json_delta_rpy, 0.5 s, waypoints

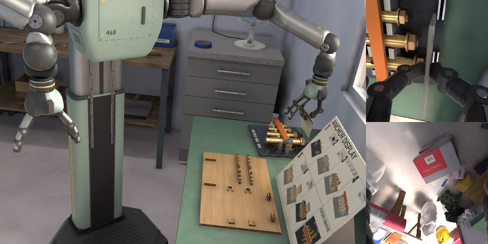R 381 -358 249, 0 0 -100, 0 100 0, 126, tips 0 -75 145, 23 74 147, 0 74 147, -23 74 147. L 434 674 129, -4 -8 -100, 55 83 -9, 0, tips 0 10 144, 23 -81 144, 0 -6 146, -23 -77 145. Camera 1330 -633 788, -72 54 -44, 57 82 8

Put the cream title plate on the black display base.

{"right": {"position": {"x": -0.2, "y": -0.1, "z": 0.0}, "rotation": {"roll": 0.1, "pitch": 0.0, "yaw": 0.1}}, "left": {"position": {"x": -10.9, "y": 18.9, "z": -26.5}, "rotation": {"roll": 0.4, "pitch": 0.0, "yaw": 0.0}, "thumb": {"thumb_x": 0.0, "thumb_y": -13.2, "thumb_z": -6.4}, "index": {"index_x": 0.0, "index_y": -0.6, "index_z": -0.2}, "middle": {"middle_x": 0.0, "middle_y": 20.9, "middle_z": -11.6}, "ring": {"ring_x": 0.0, "ring_y": -0.7, "ring_z": 0.2}}}
